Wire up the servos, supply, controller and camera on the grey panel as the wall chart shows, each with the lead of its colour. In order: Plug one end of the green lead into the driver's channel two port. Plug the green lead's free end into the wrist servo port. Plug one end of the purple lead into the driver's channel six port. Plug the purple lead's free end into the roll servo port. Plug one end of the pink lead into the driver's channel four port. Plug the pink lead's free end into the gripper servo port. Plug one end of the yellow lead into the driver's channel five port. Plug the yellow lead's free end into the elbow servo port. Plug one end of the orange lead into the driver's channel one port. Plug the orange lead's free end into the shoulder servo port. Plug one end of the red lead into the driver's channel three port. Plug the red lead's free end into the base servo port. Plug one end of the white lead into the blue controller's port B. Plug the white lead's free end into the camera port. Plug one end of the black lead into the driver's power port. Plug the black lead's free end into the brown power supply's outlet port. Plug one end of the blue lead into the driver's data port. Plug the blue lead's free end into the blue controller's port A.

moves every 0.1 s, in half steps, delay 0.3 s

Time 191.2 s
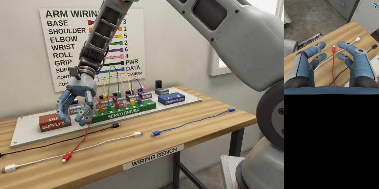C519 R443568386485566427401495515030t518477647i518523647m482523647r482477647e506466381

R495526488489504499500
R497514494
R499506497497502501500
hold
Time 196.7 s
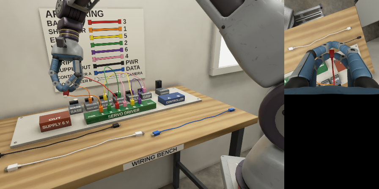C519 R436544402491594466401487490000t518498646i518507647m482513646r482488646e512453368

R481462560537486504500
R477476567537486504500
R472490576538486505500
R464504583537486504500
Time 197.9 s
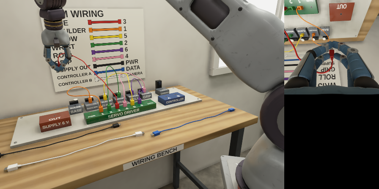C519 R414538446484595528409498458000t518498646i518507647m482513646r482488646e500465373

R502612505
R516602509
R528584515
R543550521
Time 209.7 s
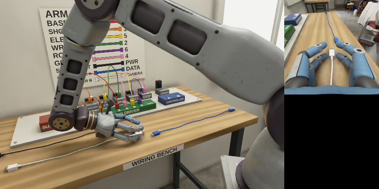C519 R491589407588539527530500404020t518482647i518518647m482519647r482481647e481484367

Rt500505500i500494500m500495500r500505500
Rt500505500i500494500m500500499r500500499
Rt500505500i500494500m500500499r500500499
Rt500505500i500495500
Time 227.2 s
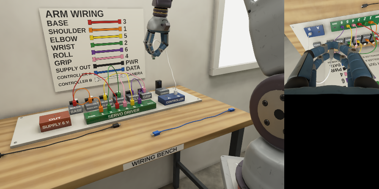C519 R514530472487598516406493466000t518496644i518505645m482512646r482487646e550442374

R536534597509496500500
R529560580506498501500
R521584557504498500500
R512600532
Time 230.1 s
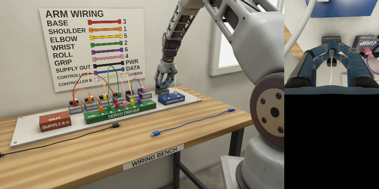C519 R527579507489596525410501457000t518496644i518505645m482512645r482487645e549471409

R501514498
R501516498m500460473
R502520496
R502524496r500540474
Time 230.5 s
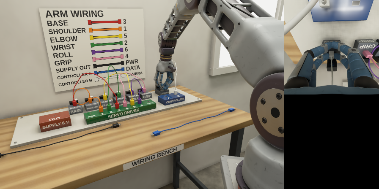C519 R527581506495599513410501457000t518496644i518505645m482512645r482487645e547478414

R502526496
hold
R500500500498500499500m500460474
hold
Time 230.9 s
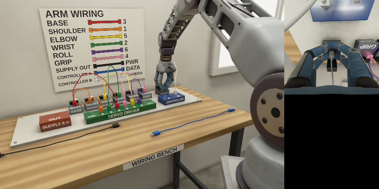C519 R527581506495599514410502457000t518496644i518505645m482512645r482487645e547478414

hold
hold
Rm500460473
hold
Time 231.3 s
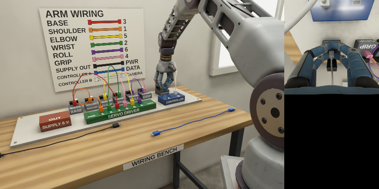C519 R527581506495599514410502457000t518496644i518505645m482512645r482487645e547477413

R500500500500500500500
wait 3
Rt500524484i500464474m500460474
Rt500516490i500474483m500469483r500531483
Rt500500498i500495496m500489495r500512495
Rt500487502i500511502m500504501r500497501
Rt500487502i500514502m500507501r500495501
Rm500507501r500494501
Ri500507501
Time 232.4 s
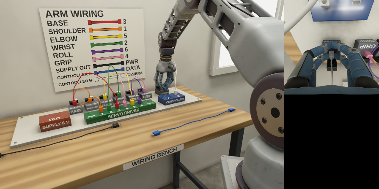C519 R527581506495599513410502457000t518494645i518505645m482512646r482487646e547477413

Rm500501500r500498500
R501500498t500499500i500502500m500501500
R507500483498500499500t500499500i500501500m500500499
R511500467496500500500m500500499
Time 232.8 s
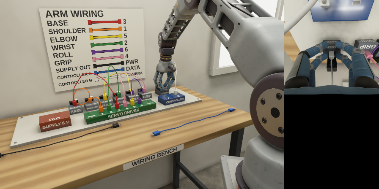C519 R527581506495599513410502457020t518482647i518518646m482519647r482481647e547478414

R493498455m500499500
R466494454
R442476459m500500501
R438454468
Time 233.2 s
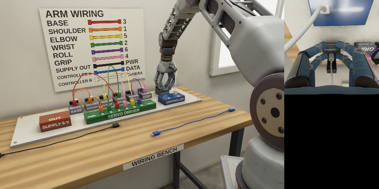C519 R528581503496599512410501457022t518481647i518519647m482519646r482481647e548475412

R455424482
R481404497
R496390503500500500500
R499390502
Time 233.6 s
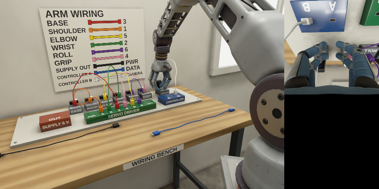C519 R519576494495599512410501457022t518481647i518519647m482519647r482481647e543469406

R498390499498498499500
R498394492497496496500t500499500i500501500m500501500r500499500
R489404474497488489500
R482418454494480483500t500499500i500502500
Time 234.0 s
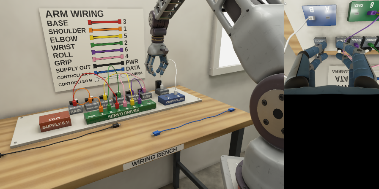C519 R516554494496599512410501457022t518481647i518519647m482520647r482481647e544462400

R477446442491476479500t500499500m500501500r500499500
R477470437490474476500t500499500r500499500
R474488435489472474500t500498500i500501500m500502500r500498500
R475496434489472474500i500501500
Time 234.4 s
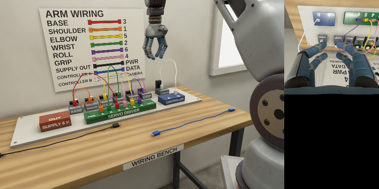C519 R514534489502600509414506450024t518480647i518520647m482520647r482480647e543457394

R475502434490472476500i500501500
R475504434490472476500t500499500i500501500r500499500
R474508435488472475500i500501500
R474510435489472474500
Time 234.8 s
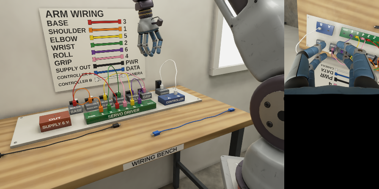C519 R510530476518598504427516433027t518478647i518521647m482522647r482478647e537453387

R474512435491472475500
R472514434490472476500
R472516434490472476500
R471520436490472476500
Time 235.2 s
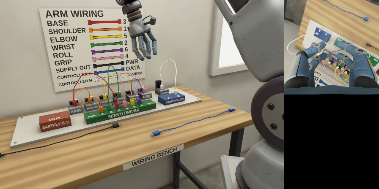C519 R505531462534594503446522419029t518477647i518522647m482522647r482478647e532451381

R467524439490474476500
R464528441490474476500
R458532443491472475500
R455534445491472475500
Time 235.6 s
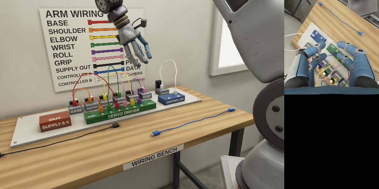C519 R499534448549587506468524408029t518477647i518523647m482522647r482477647e525450375

R448540449488472475500
R446546452488472475500
R440552456490472476500
R435556460492472477500
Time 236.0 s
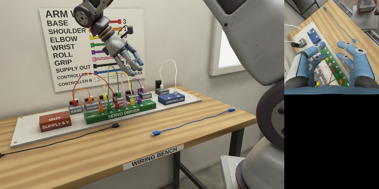C519 R491540437562578511491521403029t518477647i518523647m482522647r482477647e516452371

R435564464490472476500
R442570468490474476500
R454576475492474477500
R468578483493476480500
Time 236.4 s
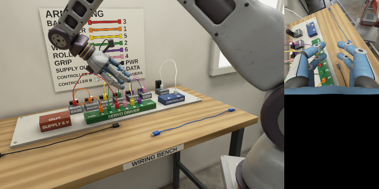C519 R479551427571567520514514402029t518477647i518523647m482522647r482477647e502461368

R484574491494480483500
R498564499495486488500
R506546501497490494500
R508530502497494496500
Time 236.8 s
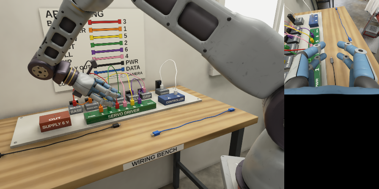C519 R469566422577556530533504406029t518477647i518523647m482522647r482477647e489474367

R504514500
R502506501
hold
hold
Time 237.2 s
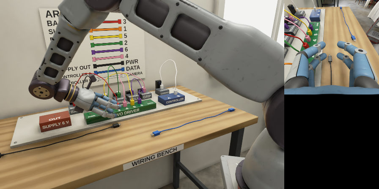C519 R470576422578552534541498409029t518477647i518523647m482522647r482477647e484481368

hold
R501510503499496506500t500501500
R502522505496494511500t500502500i500498500m500499500r500502500
R503532506494494515500t500504499i500495498m500494498r500505498
R503538506494492515500t500501500i500499500m500498500r500502500
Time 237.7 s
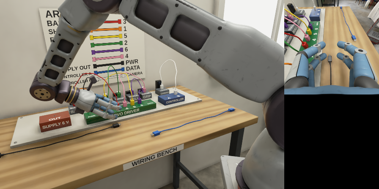C519 R470577422578552534541498409029t518477647i518523647m482522647r482477647e484481368

R504538505497494514500i500499500
R503534504497496510500i500501501
R501526503499498506500m500501500
R500518500498498504500
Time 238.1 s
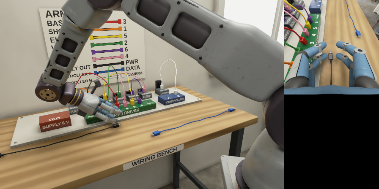C519 R470583424572560536545499411024t518480646i518520646m482519646r482481646e486479368

R502510496
R504506493
R505502491
R505500491
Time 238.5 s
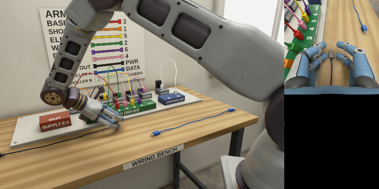C519 R470589424568564536547500412026t518479647i518521647m482520647r482480647e486480369

R505500491
R505498491
R503492495502502496500
R498482499504504493500
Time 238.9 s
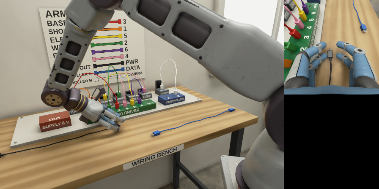C519 R471589423567564536548500412026t518479647i518521647m482521647r482480647e486479369

R493476501508506486500
R492474502510508482500
R492482502507508483500
R495486502505506487500
